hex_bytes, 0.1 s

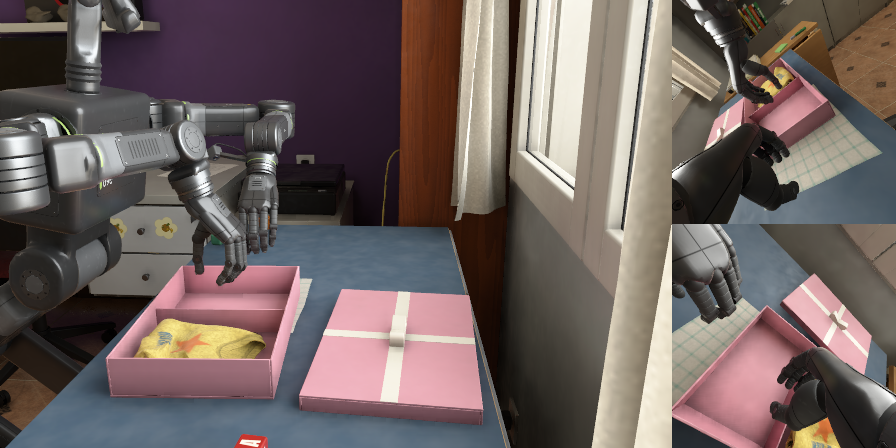R -216 363 984, -31 95 1, 95 31 -4, 27, tips 15 26 125, 21 67 125, 4 68 125, -12 68 121, -27 70 109. L -172 374 1170, 0 100 1, 3 -1 100, 36, tips 15 -21 124, 21 -72 125, 4 -72 125, -13 -73 122, -28 -75 109. Base. Camera 469, 0 28 96, 100 1 0

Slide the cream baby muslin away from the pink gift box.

801816841800800800B858008008008008008008008008008008008008008008008177ED84081080481EA0C800800800800800800800800800800800800800800800800800800
